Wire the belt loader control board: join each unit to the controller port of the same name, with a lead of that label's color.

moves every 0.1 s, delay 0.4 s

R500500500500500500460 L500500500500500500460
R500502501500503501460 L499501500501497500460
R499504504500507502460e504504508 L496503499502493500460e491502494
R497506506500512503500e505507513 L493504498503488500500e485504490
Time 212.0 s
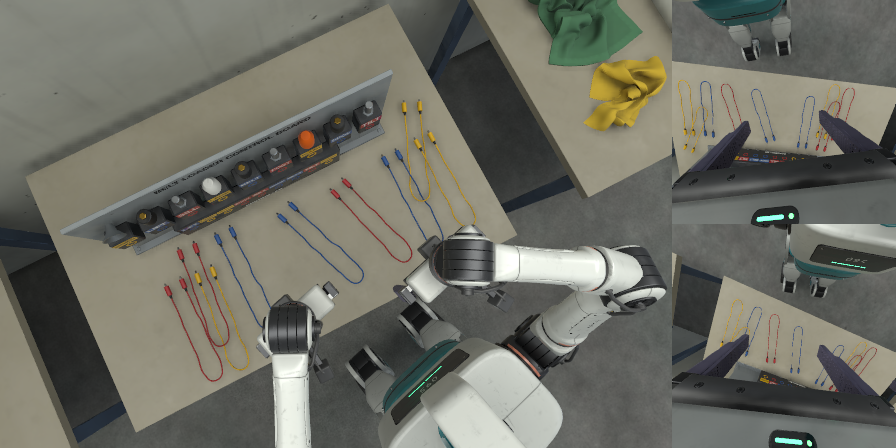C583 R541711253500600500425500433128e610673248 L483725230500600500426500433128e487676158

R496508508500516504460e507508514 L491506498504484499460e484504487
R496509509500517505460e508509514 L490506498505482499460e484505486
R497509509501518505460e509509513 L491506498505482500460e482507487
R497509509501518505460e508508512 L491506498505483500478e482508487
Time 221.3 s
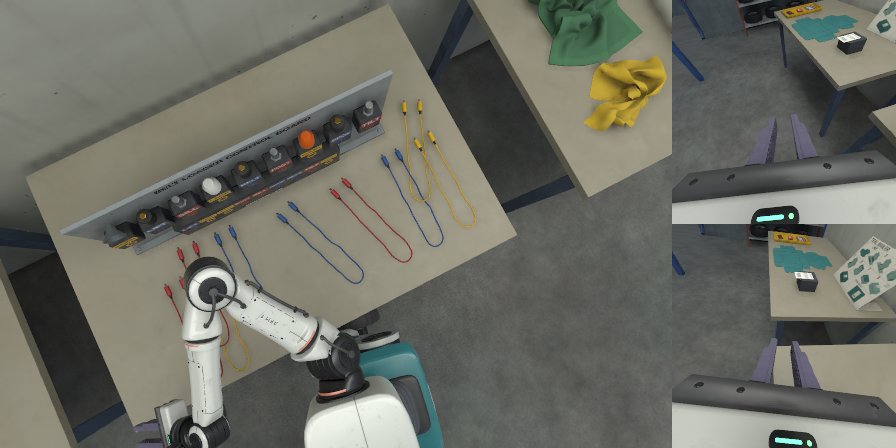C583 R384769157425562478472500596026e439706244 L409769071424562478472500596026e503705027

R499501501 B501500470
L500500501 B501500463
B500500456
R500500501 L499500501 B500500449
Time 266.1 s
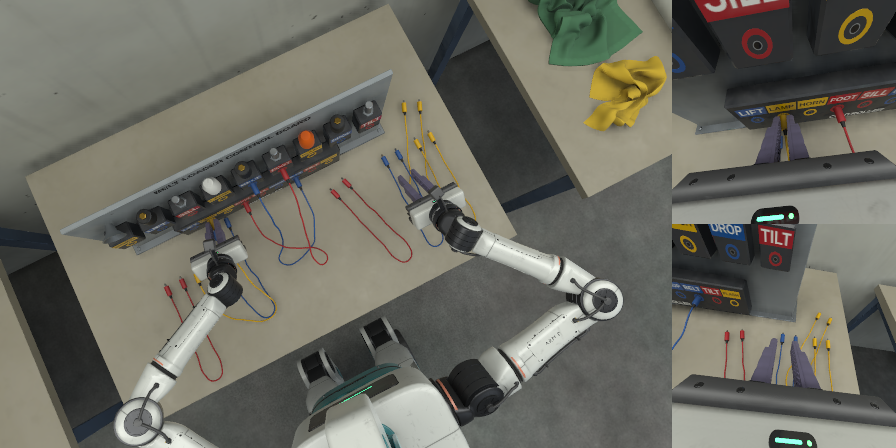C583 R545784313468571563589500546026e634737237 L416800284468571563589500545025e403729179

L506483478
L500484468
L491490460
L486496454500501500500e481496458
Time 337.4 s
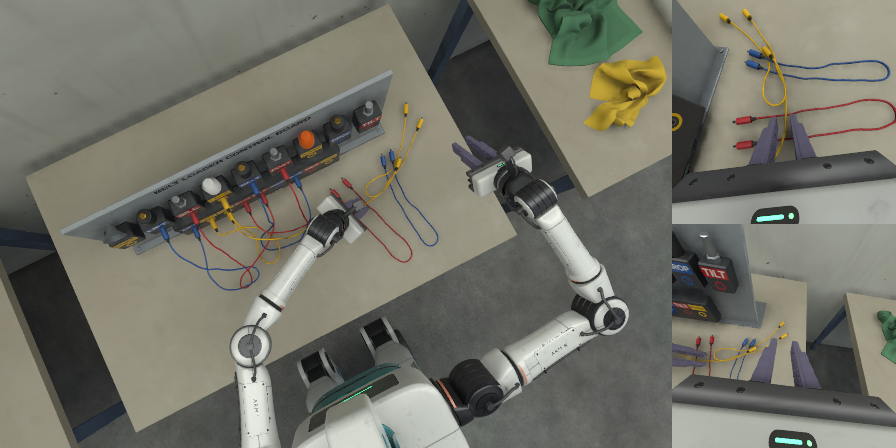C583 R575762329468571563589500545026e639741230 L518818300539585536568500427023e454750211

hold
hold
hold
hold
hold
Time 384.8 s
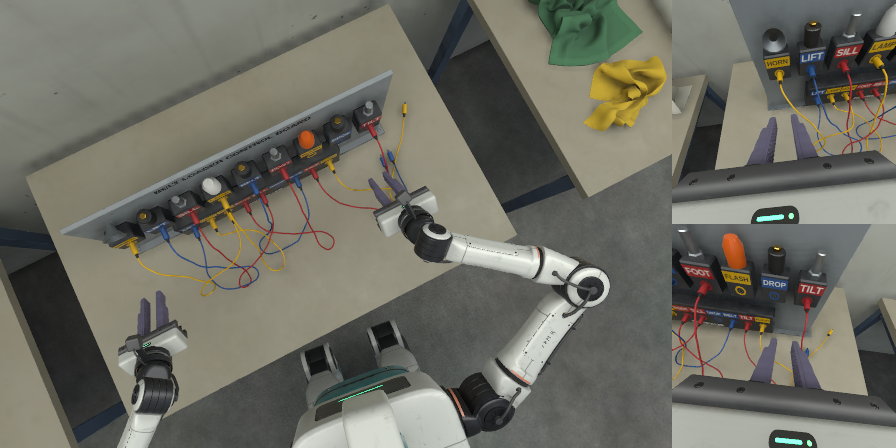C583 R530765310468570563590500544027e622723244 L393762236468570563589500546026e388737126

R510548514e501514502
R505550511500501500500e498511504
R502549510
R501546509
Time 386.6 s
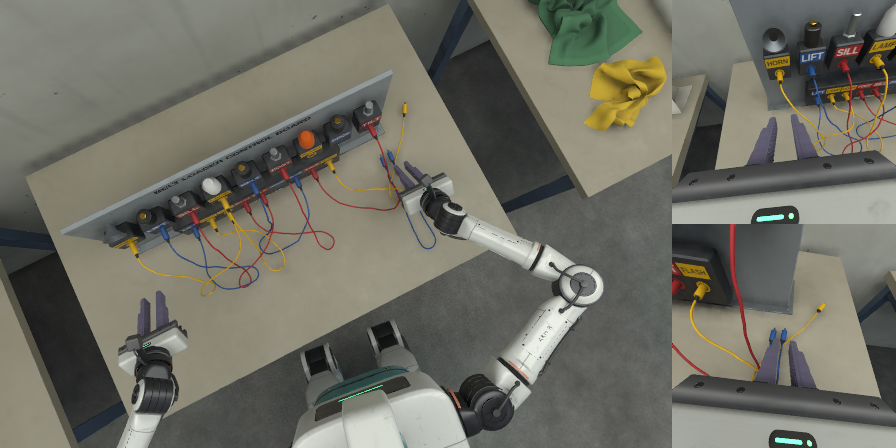C583 R545806325469571564590500543019e627739243 L393763236468570563589500546026e388736127

R491514520500503500500e480502514 Le499502502
R493515516500502500500e484504511
R495514511
R497513507
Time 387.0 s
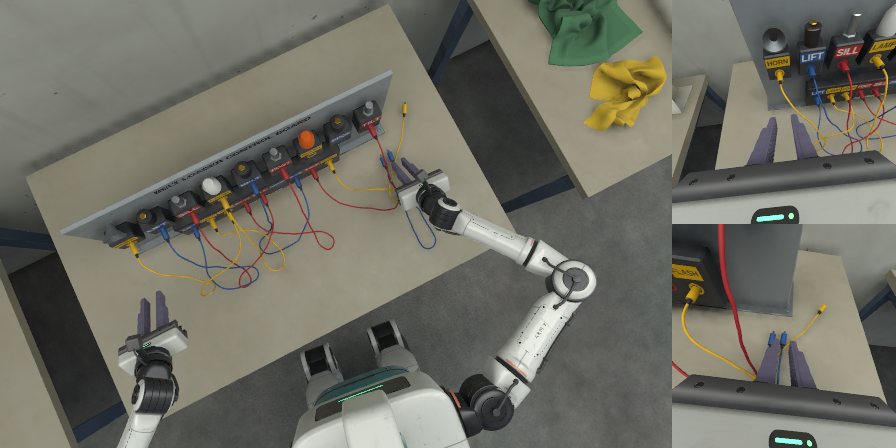C583 R542809330471571564591500541019e622740247 L393762236468570563589500546026e388736127

R498512504
R500508502
hold
hold
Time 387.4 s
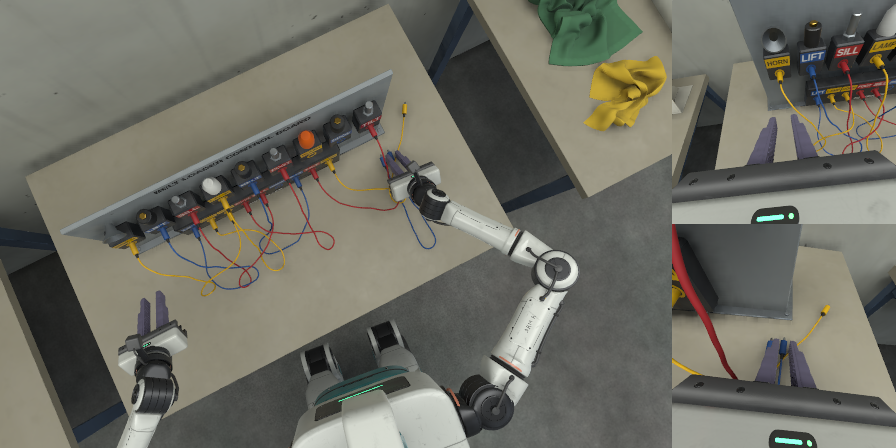C583 R540816336472571565592500539019e616742251 L393762236468570563589500546026e388737127

R500501500500500500482
hold
hold
hold
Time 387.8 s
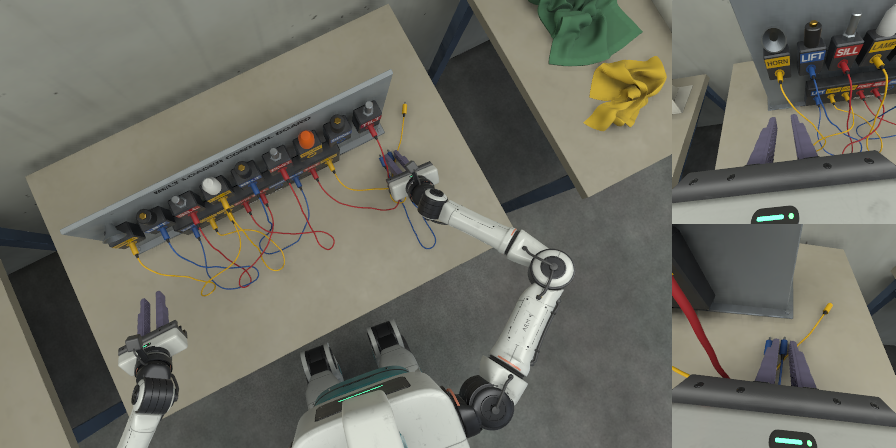C583 R539817336472571565592500539019e615743251 L393762236468570563589500546026e388737127

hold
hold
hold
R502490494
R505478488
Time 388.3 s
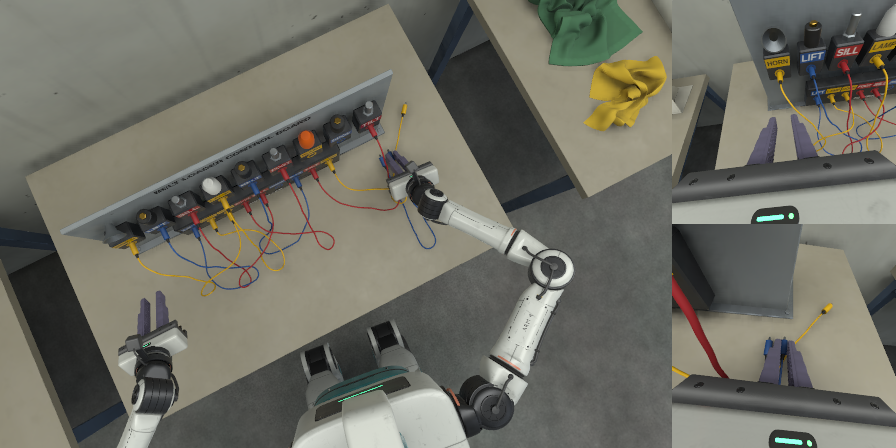C583 R539817336472571565592500539012e615743251 L393762236468570563589500546026e388737127

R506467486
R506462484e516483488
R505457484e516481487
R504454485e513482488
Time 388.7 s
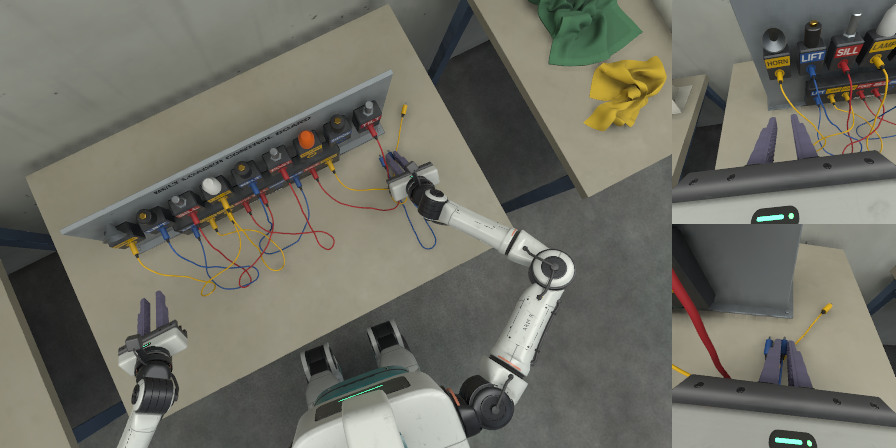C583 R540814335472571565592500539012e618742250 L393763236468570563589500546026e388737127

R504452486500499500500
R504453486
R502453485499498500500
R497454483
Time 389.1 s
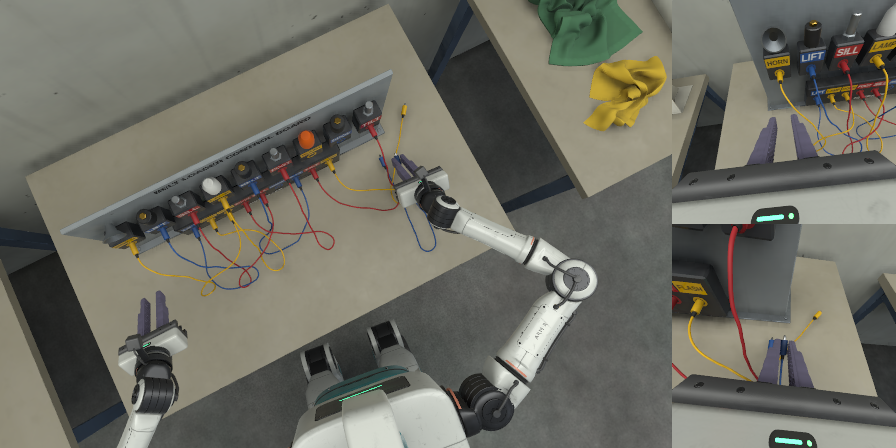C583 R543797328472570565592500539012e625734244 L393762236468570563589500546026e388737127

R487461480500499499500
R474470477500499499500
R464482477500499500500e481482511
R458492479500498500500e475484515
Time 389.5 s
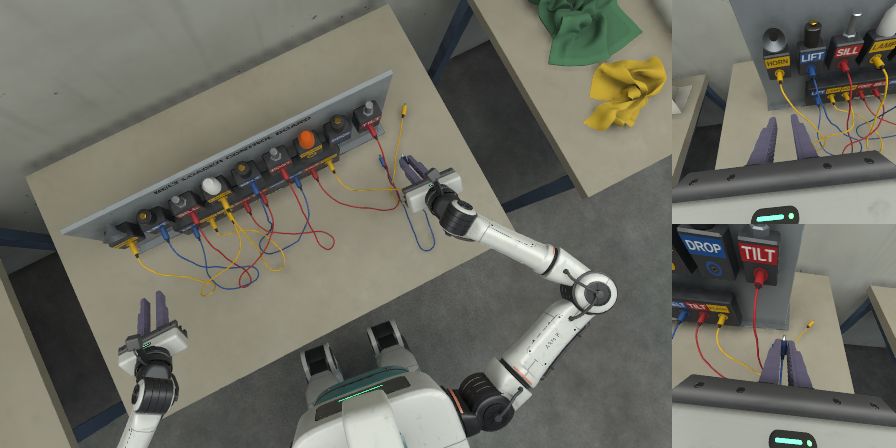C583 R544774320470571564591501541012e629729240 L393762236468570563589500546026e388737127

R454497485e469485518
R454498494500498501500e464486518
R460496512e465492517
R469495527e468497515
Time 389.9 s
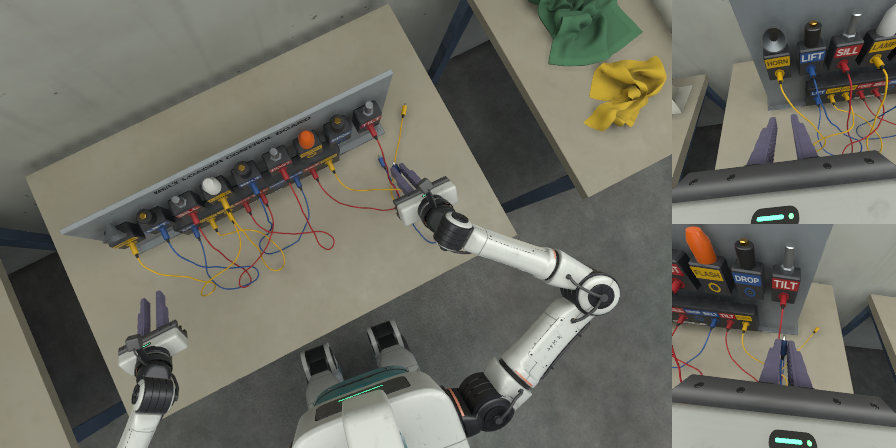C583 R532765311470571564591500543012e621722244 L393762236468570563589500546026e388737127

R478498530500499500500e474499511
R484500526
R489502521
R492503517
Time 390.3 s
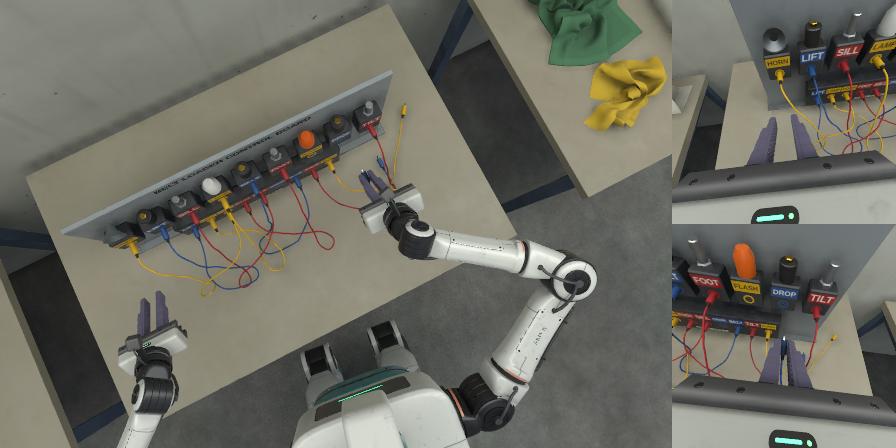C583 R513764312469571563590500544012e606718252 L393762236468570563589500546026e388737127

R496503510
hold
hold
hold
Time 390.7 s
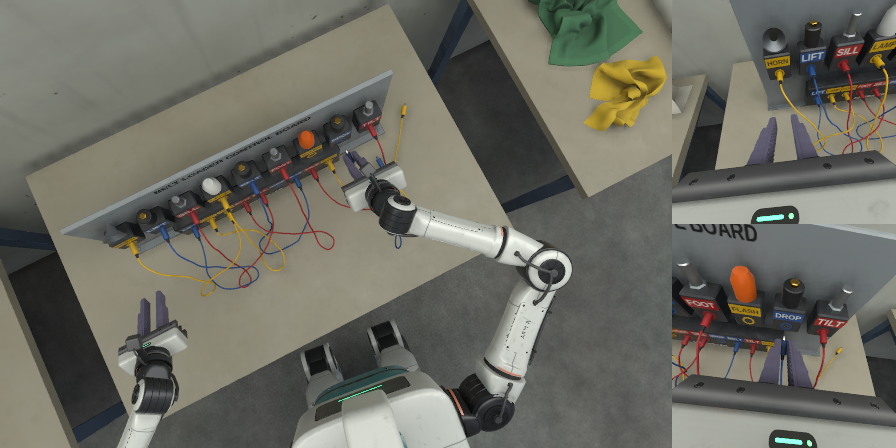C583 R507764322468571563589500545012e598719255 L393763236468570563589500546026e388737127

hold
R506500489
R512500477
R517499470
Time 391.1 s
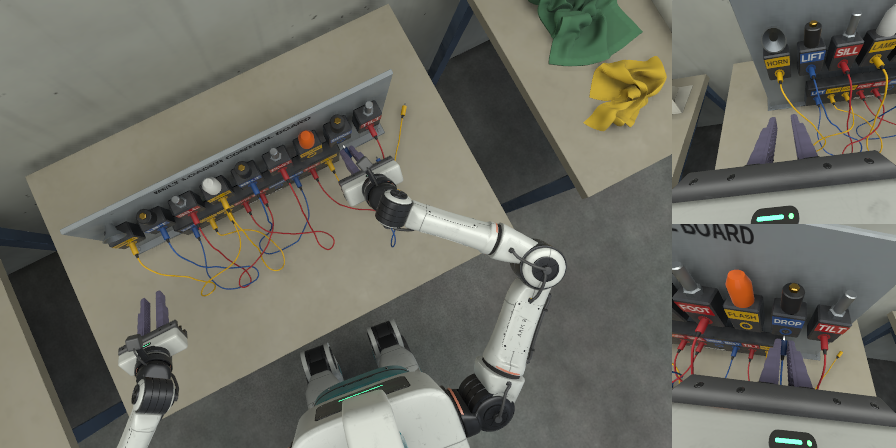C583 R506764324468571563589500545012e598719255 L393762236468570563589500546026e388737127

R520500469
R529502472e532501485
R539502480e539504480
R545502497e539510479
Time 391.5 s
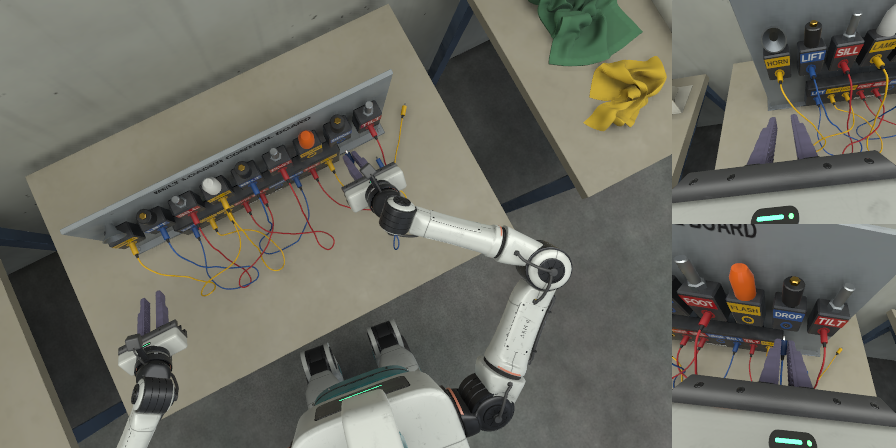C583 R509764317468571563589500545012e604719253 L393762236468570563589500546026e388737127

R546502514e534515481
R546505522e530515481
R546510522e527516481
R541521519e523517483
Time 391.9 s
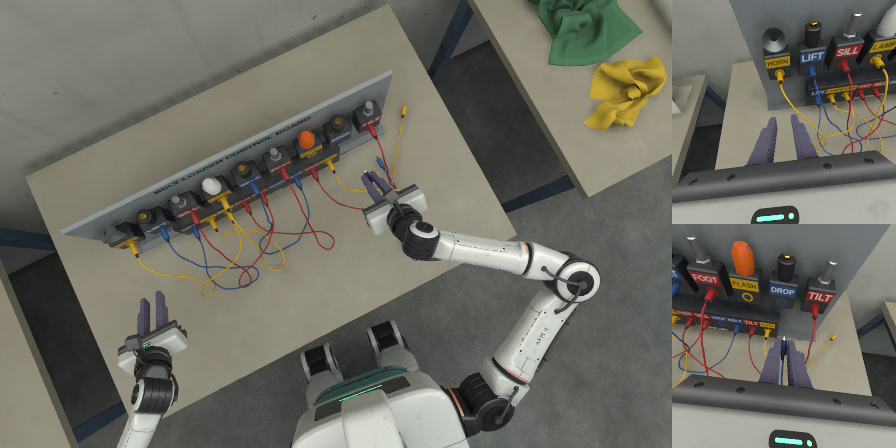C583 R524765307468570563589500545012e620722245 L393762236468570563589500546026e388737127

R535532516
R527541512
R522546508
R518548506
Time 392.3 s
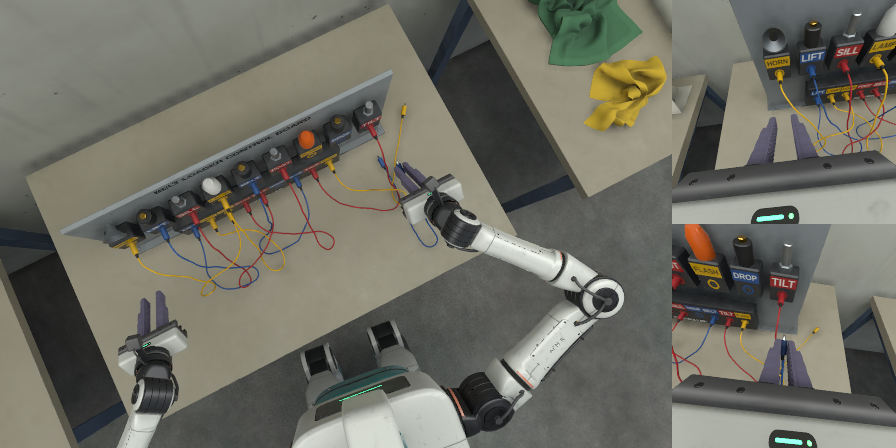C583 R543768316468571563589500545012e632729237 L393762236468570563589500546026e388737127

R517547505
R514543505
R511539505e500506500
R506531506
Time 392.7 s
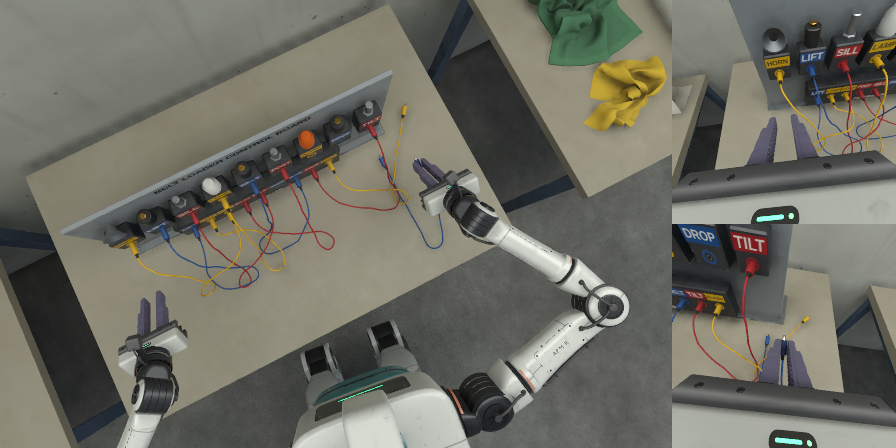C583 R555786321468571563589500545012e636736234 L393763236468570563589500546026e388737127

R501523508
R498520508
R497519509
R496517508
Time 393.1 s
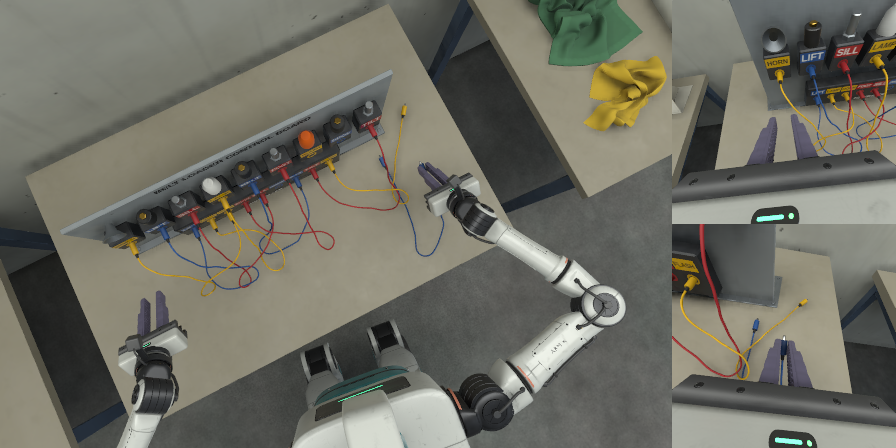C583 R560805324468571563589500545012e637740234 L393763236468570563589500546026e388737127

R496514507
R498509504
hold
hold
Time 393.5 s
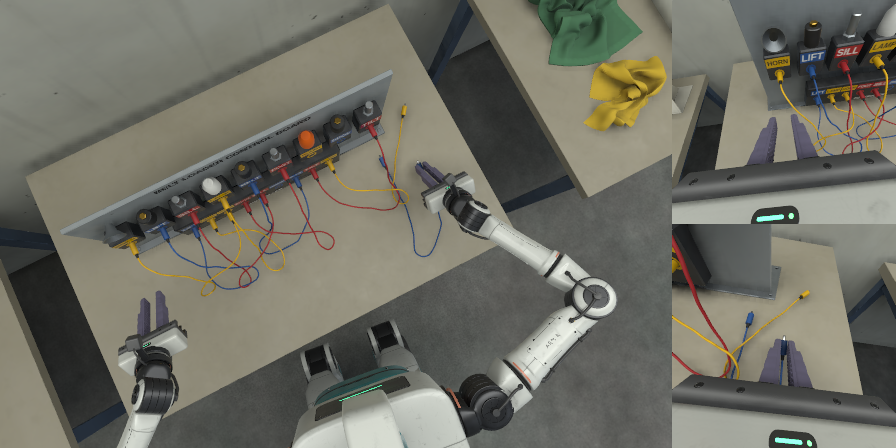C583 R559814328468571563589500545012e633742238 L393762236468570563589500546026e388737127

hold
R500501501500500500500
hold
hold
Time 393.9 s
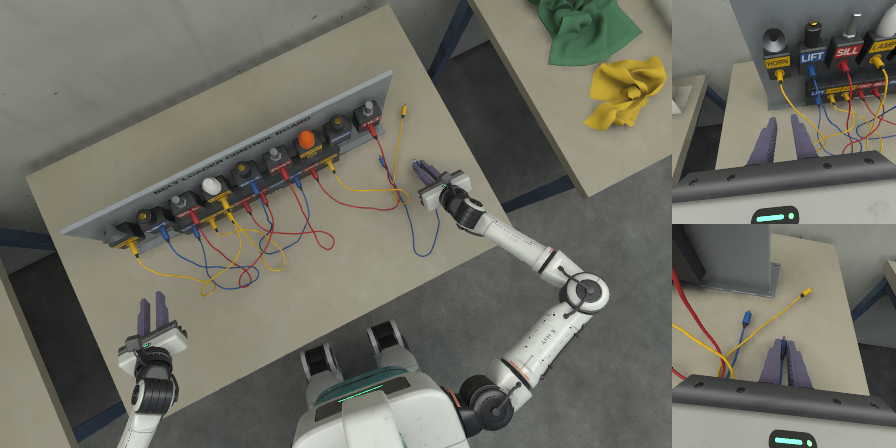C583 R559816329468571563589500545012e632743239 L393762236468570563589500546026e388737127

hold
R500501500500500500514
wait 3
R500499500
hold
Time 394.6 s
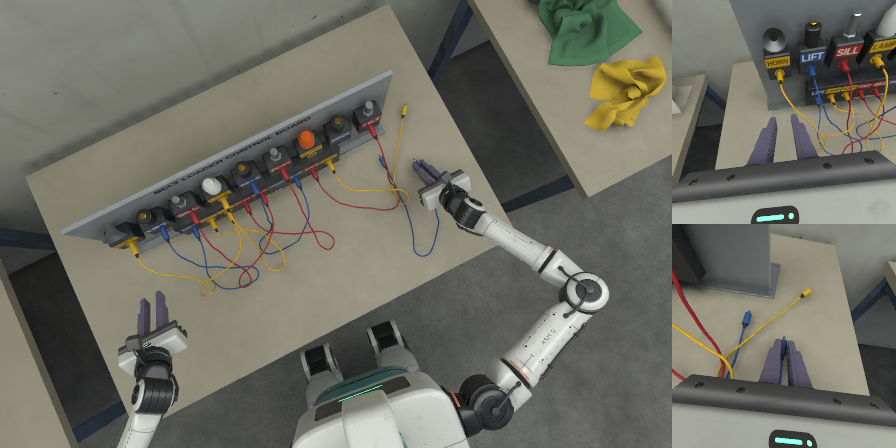C583 R558816329468570564589500545018e632743239 L393762236468570563589500546026e388737127

hold
R500504500499498500500
R499507501499496500500
R499506502500496501500
R500504501
R500502501500499500500
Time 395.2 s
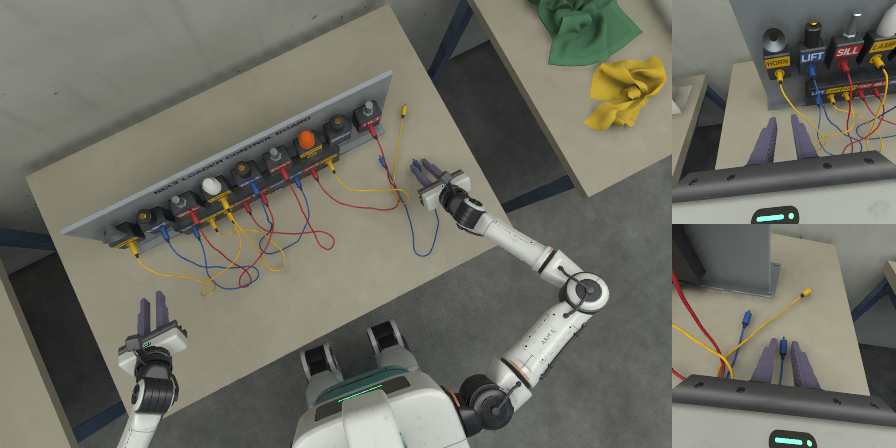C583 R558816329468571563589500545026e632743239 L393762236468570563589500546026e388737127

hold
hold
R500502500500500500474
hold
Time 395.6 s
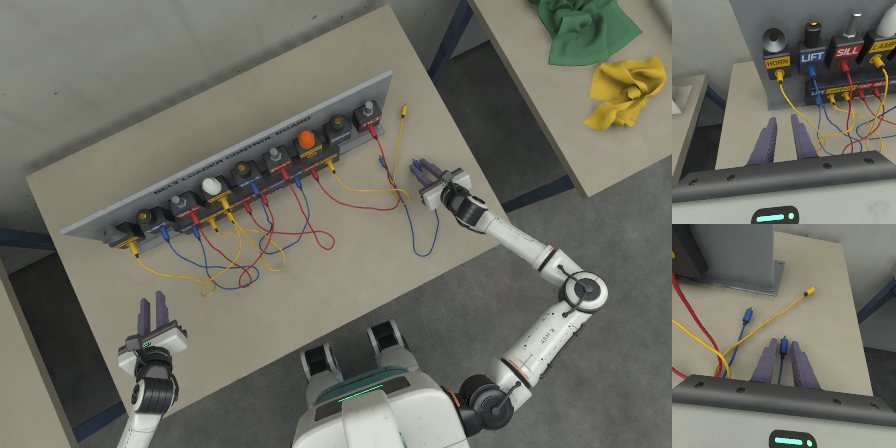C583 R558818330465570562587501549026e632743239 L393762236468570563589500546026e388737127

hold
R499502500
hold
hold
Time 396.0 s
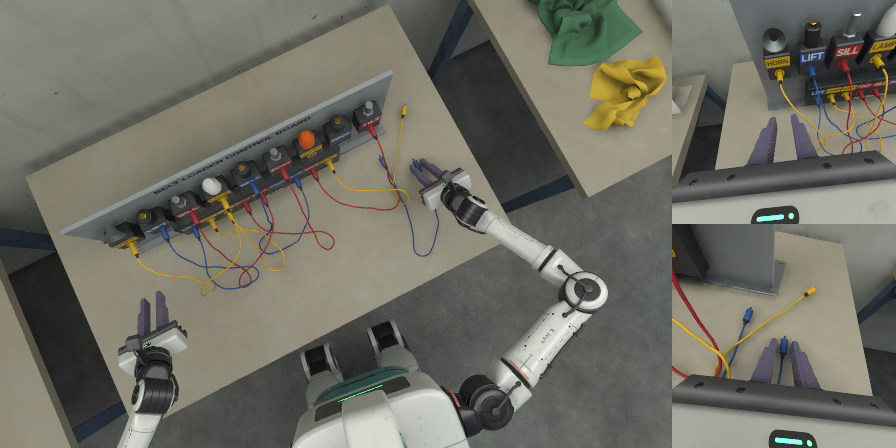C583 R559818330465571562587500550016e632743239 L393762236468570563589500546026e388737127

R502491494
R505478488
R503466486
R499460486
R491457489
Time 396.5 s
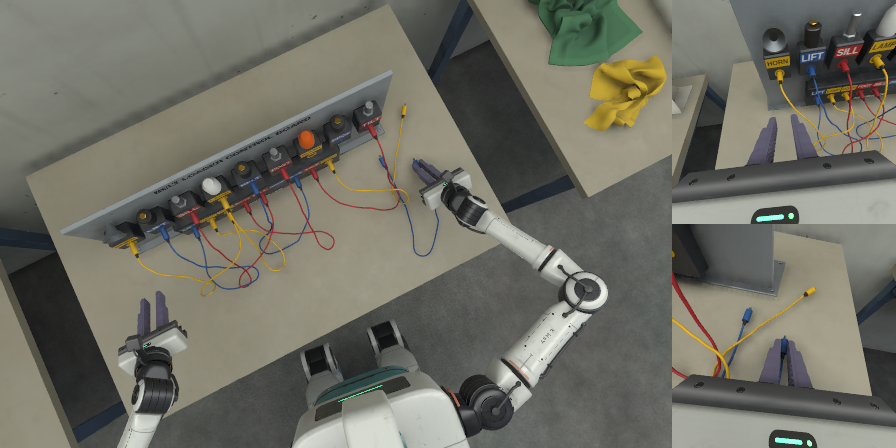C583 R559817329465571561587500550012e633743238 L393763236468570563589500546026e388737127

R484455491e499488500
R480454492500501500500e494483505
R479454492e492483507
R479455492500501500500e491486508
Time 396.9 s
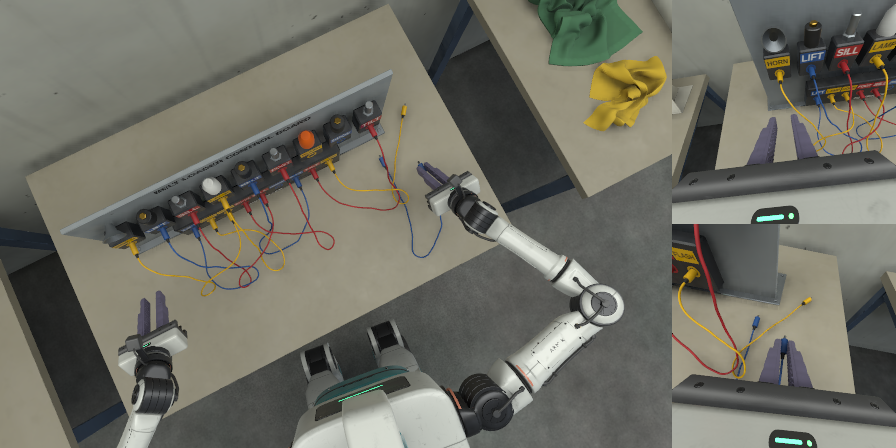C583 R558800323465571561587500550012e638740232 L393762236468570563589500546026e388737127

R477456491500501500500
R471462488
R465469485500501500500
R460480482
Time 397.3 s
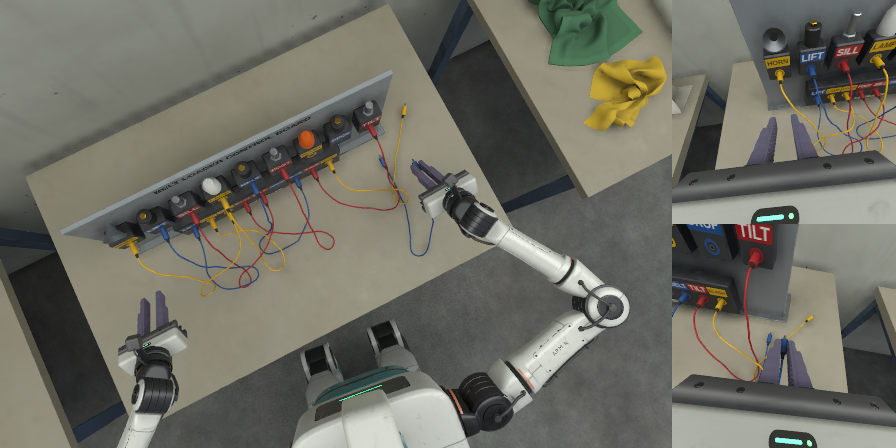C583 R550780319465571562587500549012e635733235 L393762236468570563589500546026e388737127

R456489480500501500500e473481518
R454495484
R454498492500501500500
R459498510
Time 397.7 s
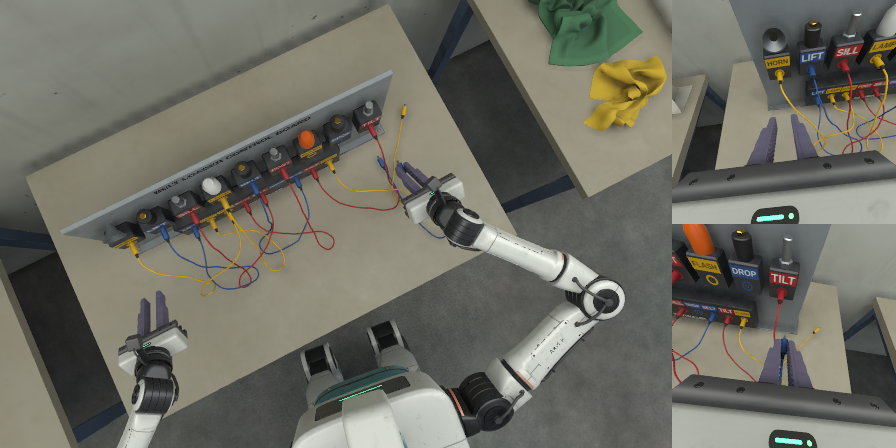C583 R535767313467571562588500547012e626726241 L393762236468570563589500546026e388737127

R467497526
R477499530500500501500e472497512
R484501527
R489502522
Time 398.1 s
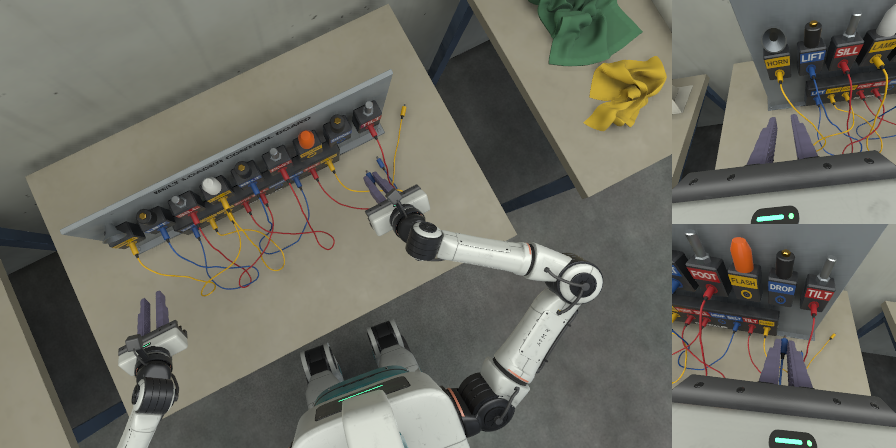C583 R514765311468571563589500546012e610720250 L393763236468570563589500546026e388737127

R492504517
R496503510
hold
hold
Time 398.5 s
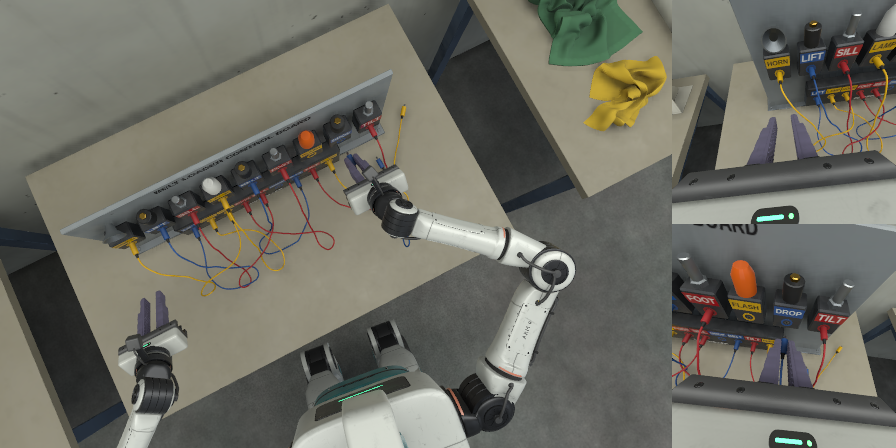C583 R507765321468571563589500545012e600719254 L393762236468570563589500546026e388737127

R500500500
hold
hold
R499499503
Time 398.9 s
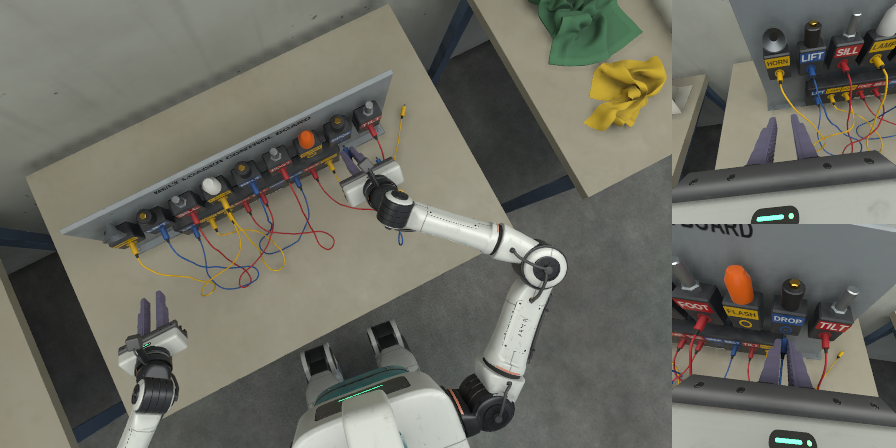C583 R506766324467571563589500546012e599720255 L393762236468570563589500546026e388737127

R497498507
R495499509
R495500509
R495499510
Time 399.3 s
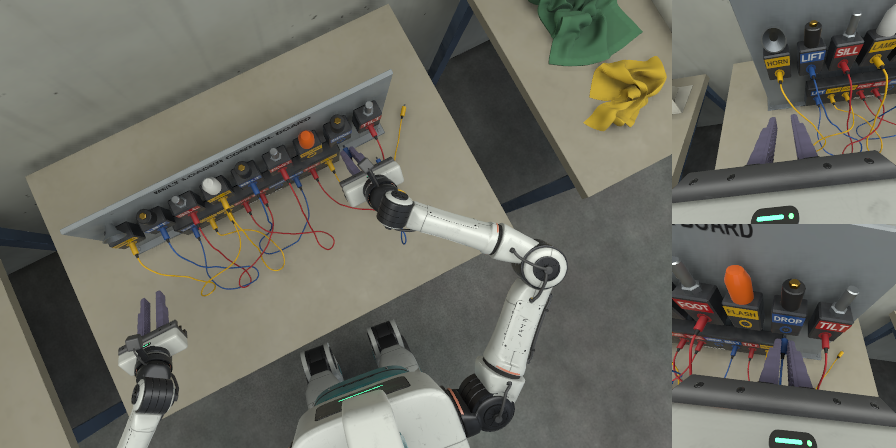C583 R506766324468571563589500546012e598720255 L393762236468570563589500546026e388737127

R495499512
R494499513
R494499514
hold
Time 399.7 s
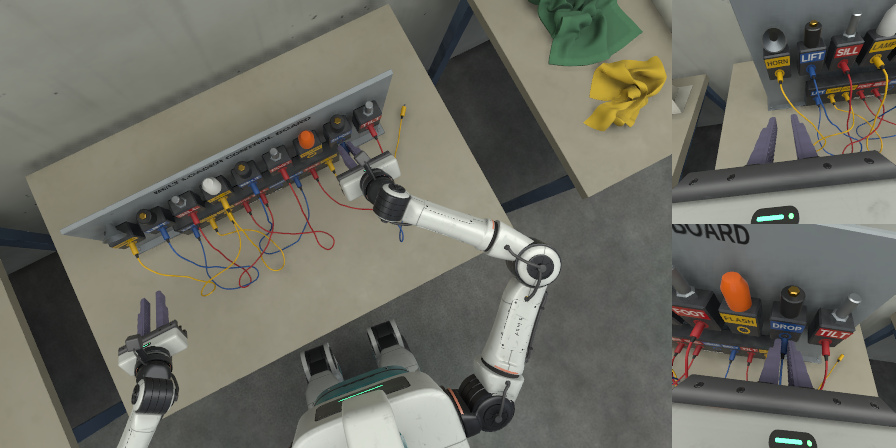C583 R504766327468571562589500546012e595720256 L393762236468570563589500546026e388737127

hold
R498499506
R500499501
R501499499
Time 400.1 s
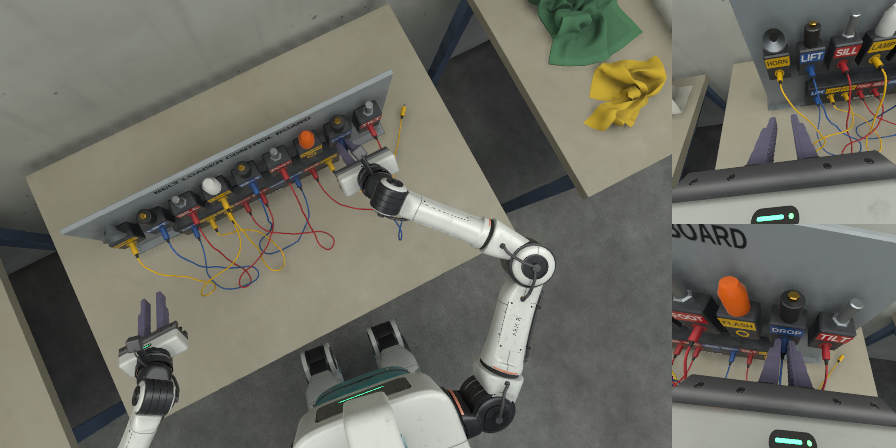C583 R504766329469573561589500545012e593720256 L393762236468570563589500546026e388737127

hold
hold
R500499500500500500514
hold
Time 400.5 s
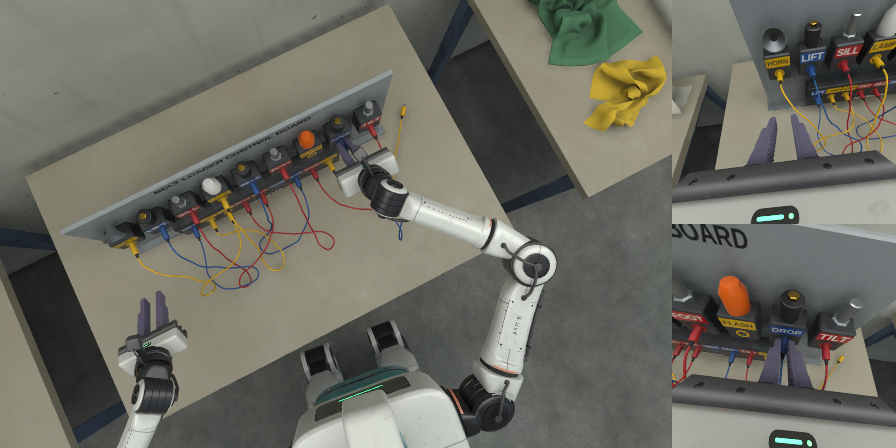C583 R504766329468571563589500546012e594721256 L393763236468570563589500546026e388737127

hold
hold
R501500499
R504494492
R508486483500500500503
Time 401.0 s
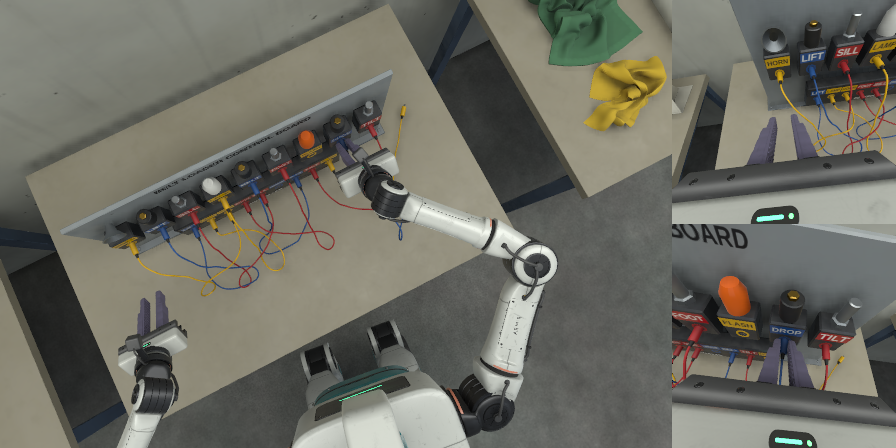C583 R504765329468571563589500546026e594721256 L393762236468570563589500546026e388737127

R514486473500502500500e519489490
R521494466500504500500e523490488
R527504464500505500500
R532511466499507500500
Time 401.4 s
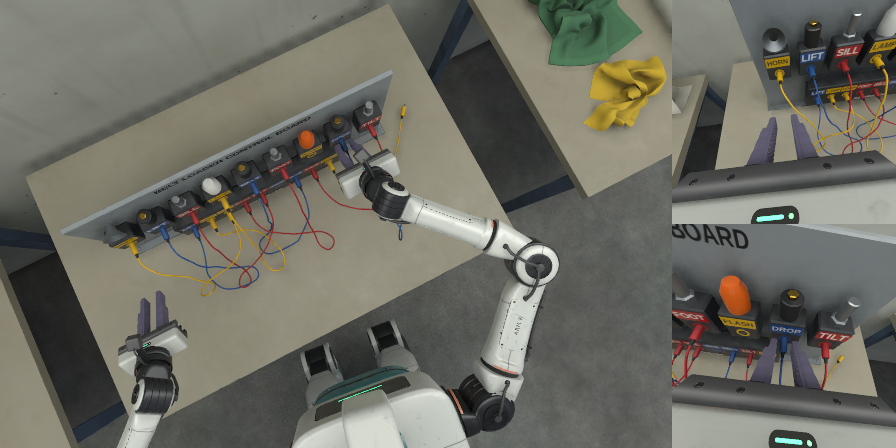C583 R506762325468571563589500546029e597719255 L393763236468570563589500546026e388737127

R539512480499508499500
R546509498499508499500
R550506512499508500500e529510485
R549503520499507500500e526509485
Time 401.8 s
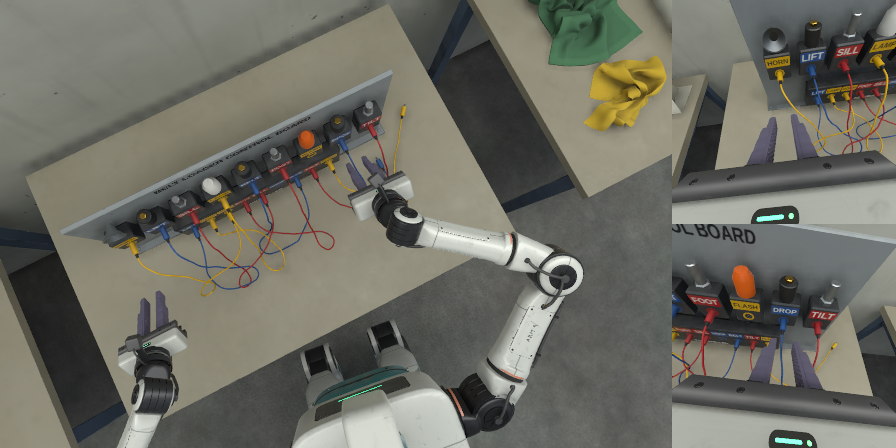C583 R515762312471570565592501540029e609718250 L393763236468570563589500546026e388737127

R547500523500507499500e522508486
R547501523500507499500e519509487
R542507527500508500500e513509492
R535516532500509500500
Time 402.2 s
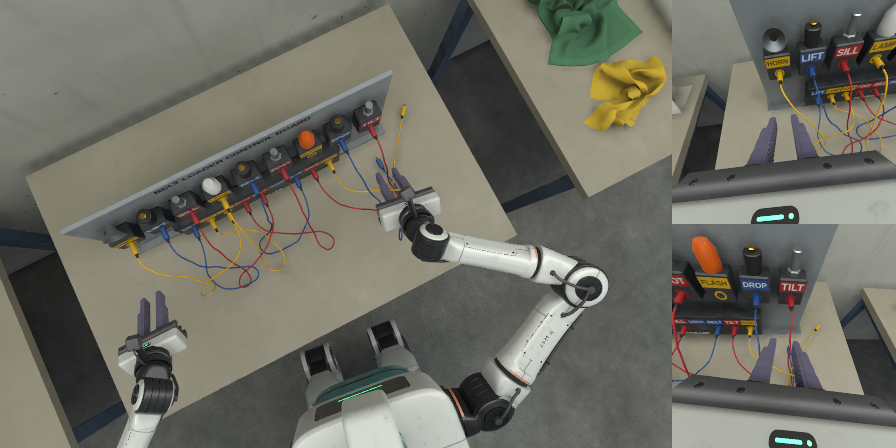C583 R535765312479571568596501529029e622722244 L393762236468570563589500546026e388737127

R521526534500509499500
R506533534500508500500
R495537533500508500500
R489539532501508500500
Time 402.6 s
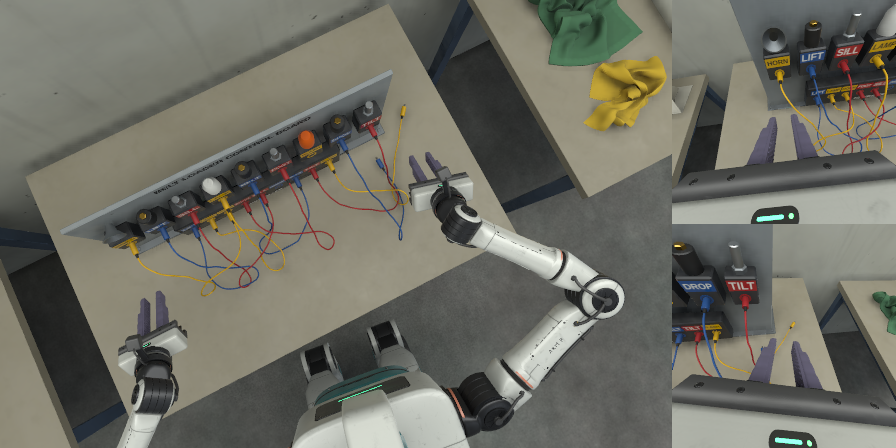C583 R554767324487571569598501518029e628726240 L393762236468570563589500546026e388737127

R486539531501507500500e466508523
R487538531501506500500
R487536530501506500500
R487536528500506500500
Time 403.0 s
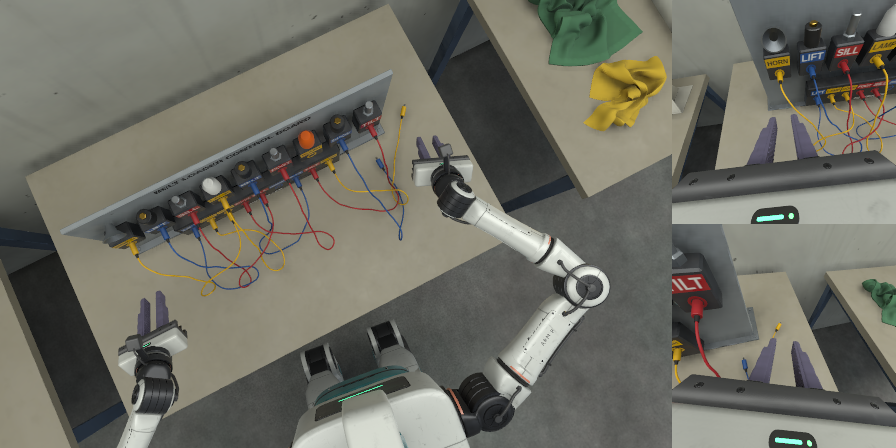C583 R555784341497571570600500504029e618730249 L393762236468570563589500546026e388737127

R489528522500505500500
R492519515501504500500
R495510508
hold
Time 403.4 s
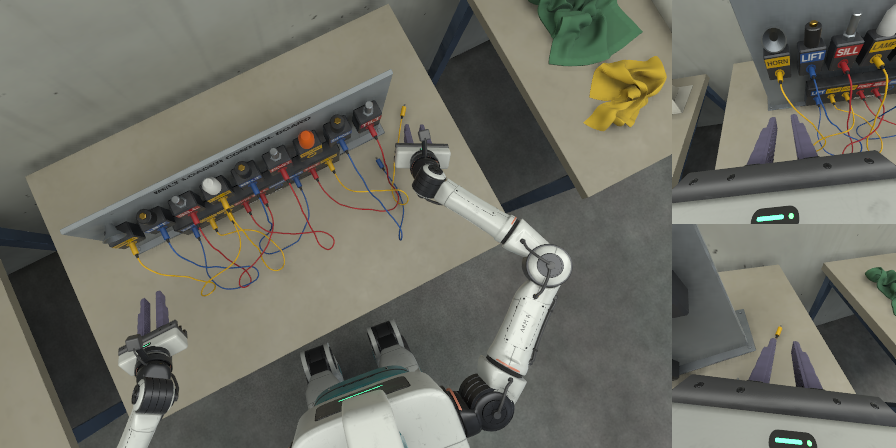C583 R551798352503571570600500496029e602736257 L393762236468570563589500546026e388737127

hold
hold
R500505508
R501511517500501501500
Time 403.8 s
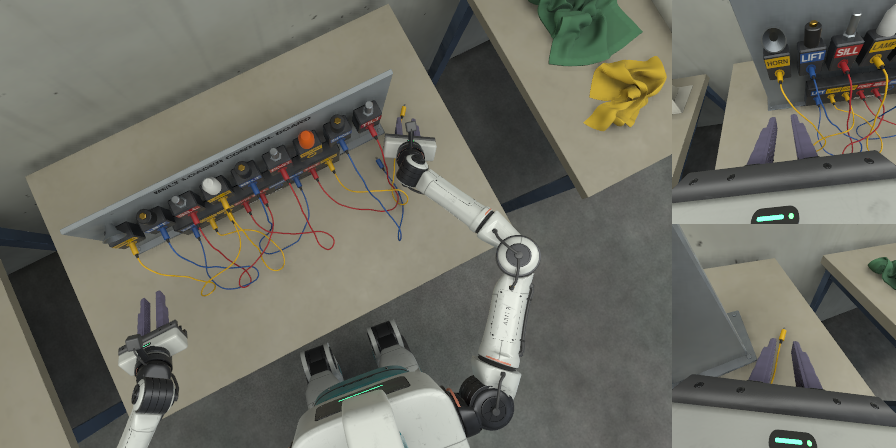C583 R548806358507571570600499491029e595739259 L393763236468570563589500546026e388737127

R501515522
R502516523500501500500
R502516518
R501515512
